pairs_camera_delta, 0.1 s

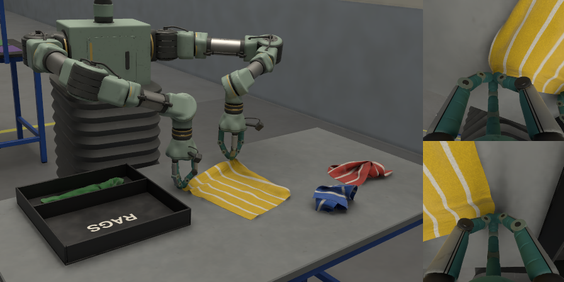R -92 129 1508, -3 94 34, -100 -1 -7, 0, tips 0 -6 147, 5 3 147, -5 3 147. L 65 46 1645, -4 94 34, 15 35 -93, 0, tips 0 7 146, 6 -6 147, -6 -4 147. Base. Camera 655, 4 -94 -34

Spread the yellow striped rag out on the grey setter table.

R: position x=-7 y=-16 z=-2 rotation rx=+0.0 ry=+1.6 rz=+0.7 grip=+38 thumb thumb_x=+0 thumb_y=+25 thumb_z=-17 index index_x=-32 index_y=-19 index_z=-30 middle middle_x=+31 middle_y=-18 middle_z=-29 | L: position x=-4 y=+4 z=+2 rotation rx=-0.3 ry=+1.3 rz=+1.0 grip=+33 thumb thumb_x=+0 thumb_y=-25 thumb_z=-17 index index_x=-30 index_y=+19 index_z=-27 middle middle_x=+30 middle_y=+18 middle_z=-27 | base forward=+0 left=+0 turn_left=+0.0
